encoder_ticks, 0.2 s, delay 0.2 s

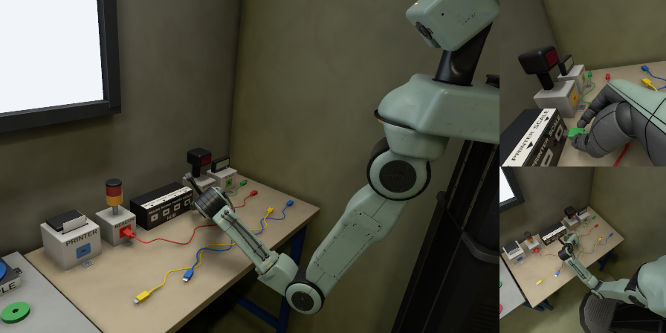R joints 12 13 113 -50 -90 108, 597 -287 51, 65 -38 -66, -50 -87 1, 4, tips 19 40 149, 21 71 151, 8 54 75, -14 52 67. Torso joints 511. Base. Camera 283 722 666, 14 -91 -40, -98 -19 10
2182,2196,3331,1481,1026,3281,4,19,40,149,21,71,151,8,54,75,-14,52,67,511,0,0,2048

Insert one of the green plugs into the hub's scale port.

2180,2227,3305,1480,982,3322,0,20,51,146,23,60,148,8,54,75,-14,52,67,511,0,0,2048
